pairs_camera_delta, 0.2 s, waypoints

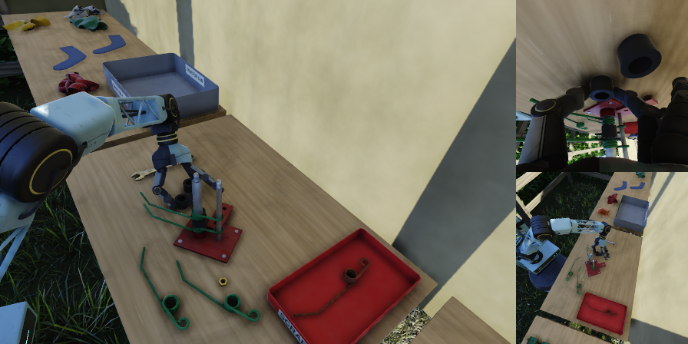R -237 84 948, 16 95 25, 93 -23 29, 34, tips 0 -31 175, 30 119 162, 0 26 177, -30 119 162. Base. Camera 716, 9 -76 -64

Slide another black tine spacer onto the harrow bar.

position x=+3 y=-16 z=-13 rotation rx=+0.1 ry=+0.1 rz=-0.1 grip=-15 thumb thumb_x=+0 thumb_y=+21 thumb_z=-7 index index_x=+0 index_y=-8 index_z=+6 middle middle_x=+0 middle_y=-27 middle_z=-10 ring ring_x=+0 ring_y=-8 ring_z=+6 | base forward=+0 left=+0 turn_left=+0.0
